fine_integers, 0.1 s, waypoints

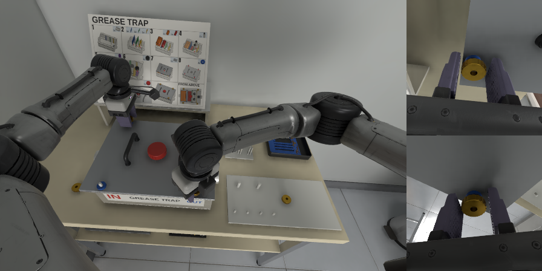R 334 183 177, 0 0 -100, 51 -86 0, 36. L 613 369 177, 0 0 -100, -98 22 0, 36. Base. Camera 128 222 615, 65 -15 -75, -17 -98 6
33428,18308,17662,-30278,-8334,-18,3587,61251,36919,17683,19594,-24497,-3,3631,0,0,0

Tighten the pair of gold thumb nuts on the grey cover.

33434,18276,17744,-27144,-15778,-9,3587,61211,36870,17744,25201,-18700,29,3631,3,-6,-2
